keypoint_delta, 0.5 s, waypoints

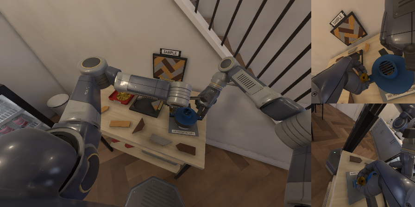R 243 426 327, 0 100 0, -72 1 -69, 21, tips 16 28 124, 24 63 126, 7 65 125, -10 43 56, -22 42 50. L 89 426 350, 0 100 -1, -1 -1 -100, 21, tips 16 -28 124, 24 -63 125, 7 -65 125, -10 -42 56, -22 -42 51. Base. Head 20 47. Camera 556, 0 73 68, 100 0 0

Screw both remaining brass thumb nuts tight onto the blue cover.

R500512501489501489510501510t501515496i499493498m500494498r500500500l501500500 L501513500500499514499499485t501487496i499507498m500507497r500500500l500500500 B500500500 E499500
